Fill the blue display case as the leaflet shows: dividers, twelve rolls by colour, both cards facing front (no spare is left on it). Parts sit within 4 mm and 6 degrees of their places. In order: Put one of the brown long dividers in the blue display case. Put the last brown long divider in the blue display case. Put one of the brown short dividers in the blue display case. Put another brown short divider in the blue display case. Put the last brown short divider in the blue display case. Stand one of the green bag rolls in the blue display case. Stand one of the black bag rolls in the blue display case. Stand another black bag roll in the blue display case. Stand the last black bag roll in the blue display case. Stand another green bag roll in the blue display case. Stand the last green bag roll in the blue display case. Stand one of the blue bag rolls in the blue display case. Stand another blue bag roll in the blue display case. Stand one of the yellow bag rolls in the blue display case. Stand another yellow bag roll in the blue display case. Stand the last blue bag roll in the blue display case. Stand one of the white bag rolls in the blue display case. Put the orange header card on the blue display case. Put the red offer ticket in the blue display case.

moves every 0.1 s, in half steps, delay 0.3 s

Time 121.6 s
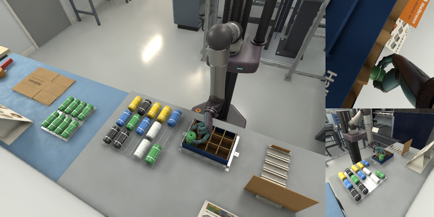C551 R515715370410524464537500407041t515520624i524576625m506576625r490543556l478542551e544612416

Rt502526493i499486497m500487496
Rt500509498i499495499m500495499
Rt500499500i500501500m500501500
Rt500497500i500503500m500503500
Rt500496500i500505500m500505500
Rt500494500i500506500m500506500r500499502l500498504
Rt500496500i500503500m500503500r500498506l500499503
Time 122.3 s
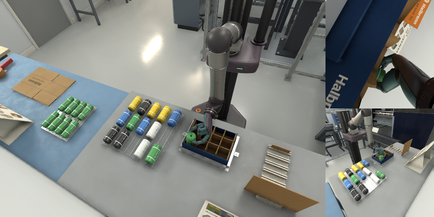C551 R515716370410524464537500407044t515517624i524577625m506577625r490543556l478542551e544612416

Rt500498500i500499500m500499500r500499504l501498506
Ri500498500m500498500r500499503
Rt500501500r500500502l500500503
R500496502l500500502
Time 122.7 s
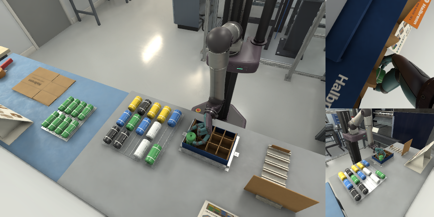C551 R515716370410524464537500407055t515512624i524582625m506582625r490541560l478540554e544612416

R500476502r500500502l500500502
R500456502498502498500r500500502l501499502
R497444504487512490500r500500502
R492448511476524481500r500500502
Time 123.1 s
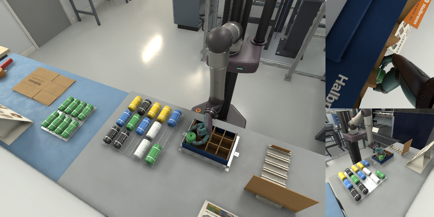C551 R515716370410524464537500407052t515513624i524580625m506580625r490541562l478540558e544612417

R476456527462540471500e471486524
R459464547452550465500
R438474570445558460500r500499501
R422484586443562460500
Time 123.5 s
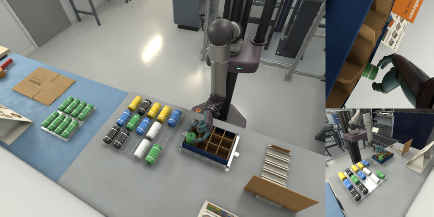C551 R514708371409528470529490405052t515513624i524580625m506580625r490541565l479539559e543605421

R412494597445562460500
R406500602445564460500e420506558
R405506604447564461500e418502568
R403510606447564461500e419496580
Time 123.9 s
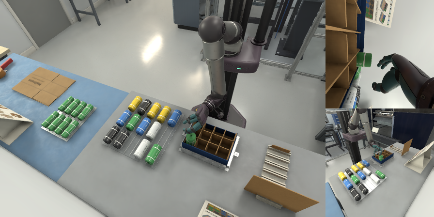C551 R504704383410543490490458410052t515513624i524580625m506580625r490540566l479539559e532606427

R403512606447564459500
R403516604447564459500
R403518604447564459500
R403520604449564459500e447480614
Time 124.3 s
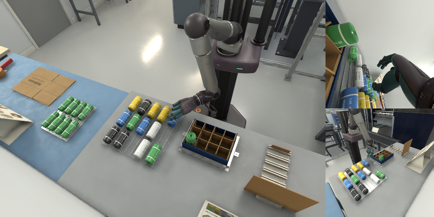C551 R488706402422562505449441438052t515513624i524580625m506580625r490540566l479539559e519605440

R405520606449564457500
R405520608449562455500
R407522607449562455500
R412522601449560457500e482484623
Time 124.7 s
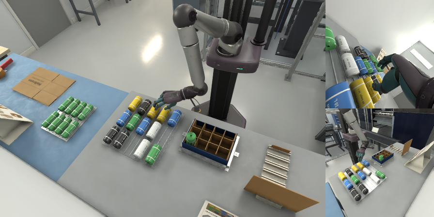C551 R472710419443582508419445482052t515513624i524580625m506580625r490540566l479539559e509602458

R428522585455552462500
R445520567462542467500
R468520542475528476500
R485522522484518486500
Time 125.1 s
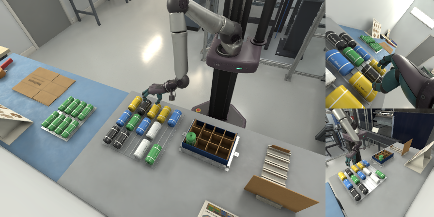C551 R457715437468595498409470528052t515513624i524580625m506580625r490540566l479539559e506599479

R497516508
hold
hold
hold
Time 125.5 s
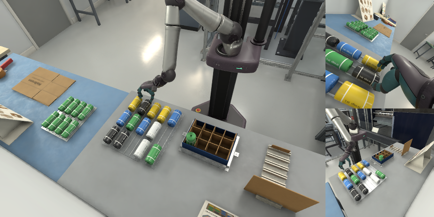C551 R452719443480597487412488546052t515513624i524580625m506580625r490540566l479539559e504600486

hold
hold
R504500501
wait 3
R502514500t500501500
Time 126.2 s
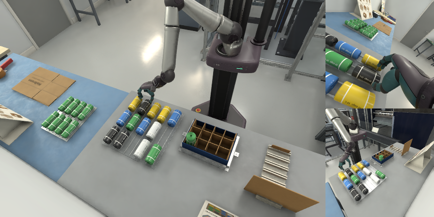C551 R452720443480597487413488547052t515513624i524580625m506580625r490540566l479539559e504601485

R502528500t500506500i500497500m500498500r500500499
R502540500t500501500i500499500m499500500r500501500
R500538500t500505500i500497500m500497500r500500499
R502536500t500498500i500501500m500499500r500500501
R502530500
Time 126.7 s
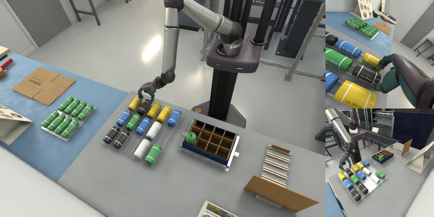C551 R452723443480597487413488547049t515516624i524579625m506580625r490540566l479539559e502604485

Ri500501500m500501500
R502508502
hold
hold
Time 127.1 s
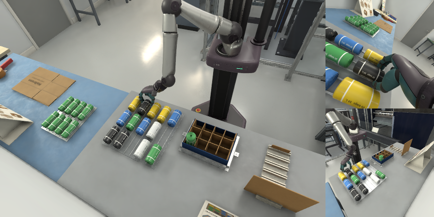C551 R452729443480597487413488547048t515515624i524579625m506579625r490540566l479539559e500608483

Rt500505500i500495500m500495500
hold
Ri500495500m500495500
Rt500505499m500497499r500500499
Rt501519496i499491498m500492497r500500497l500501498
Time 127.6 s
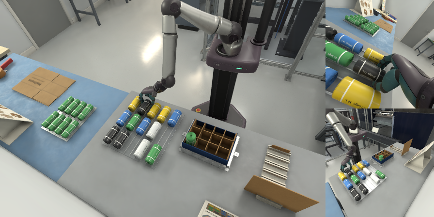C551 R452730443480597487413488547045t515517624i524577626m506577625r490540566l479539559e500608483

Rt502531492i498485497m500486496l501500497
Rt503533490i498483496m499484495r500500497
Rt503533490i498482496m499483495r500500497l501501497
Rt503533490m499482495r500500497l501500498
Rr500500497l500500498
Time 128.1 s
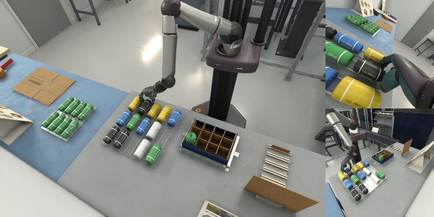C551 R452730443480597487413488547041t515520624i524576625m507576625r490540564l479539557e500608483

Rr500500497l500500498
hold
R502488500r500501497l500501498
R502468502e513478512
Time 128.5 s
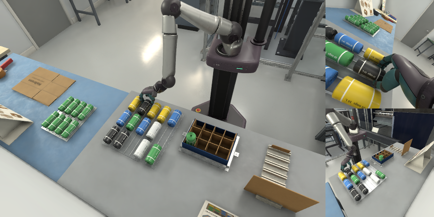C551 R452730443480597487412488547041t515520624i524575625m506576625r490540560l479540554e500608483

R504448499503496504500e521464511
R507434495509486509500t503534489m500483495r500501499l500501499
R519426478520472519500
R536422456533456529500
R558420431544444536500r499501499l500501499
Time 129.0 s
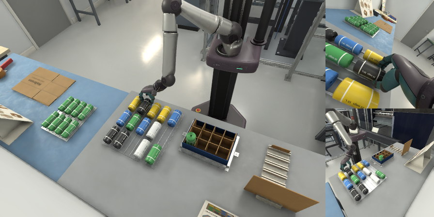C551 R452725443479597488412487546041t515519624i523575625m506575625r490541557l479540552e502603484

R576422411549438541500e543466419
R590424401551436543500e544472413
R599428396551436543500e546478409
R605432395551436543500e553480408
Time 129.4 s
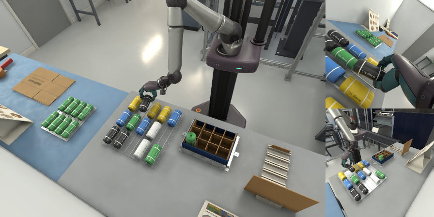C551 R457712436465594499408466517041t515519624i524575625m506575625r490542556l478542551e510595475

R609438393553438541500e556484411
R611444394553438541500e559488417
R613448396553438543500e561490421
R614454398551438543500e564492428
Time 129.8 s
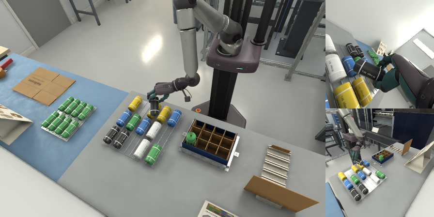C551 R473699418441580508422446470041t515519624i524575625m506575625r490542556l478542551e518592459

R614460398553438543500e565492434
R614468398553438543500e564494440
R614476400553438543500e563494448
R612484402551438545500e561496452
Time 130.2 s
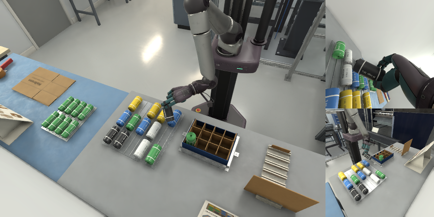C551 R491690400420560505455446429041t515519624i524575625m506575625r490542556l478542551e529590447

R610492404551438545500e558498457
R599502410547442543500e551500464
R587510419543448538500e542504469
R569514437534456531500
